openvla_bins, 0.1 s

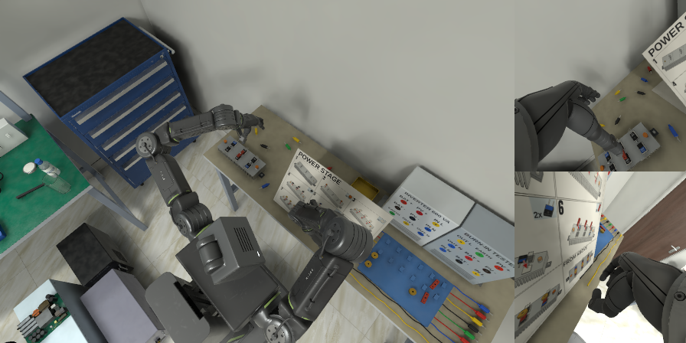R 257 269 1103, 13 48 87, 79 48 -38, 9, tips 15 24 90, 14 55 91, 6 36 62, -8 33 55, -18 33 50. L -16 -144 1099, 6 47 88, -73 62 -28, 81, tips 13 10 103, 18 -89 104, 3 -90 105, -11 -90 102, -24 -88 86. Base. Camera 1211, -7 -47 -88

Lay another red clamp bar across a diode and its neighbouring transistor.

128 128 128 128 128 128 27 128 128 128 128 128 128 128 128 128 128 128 128 128 128 128 128 128 128 128 128 128 255 128 128 128 128 128 128 128 128 128 128 128 128 128 128 128 129 107 129
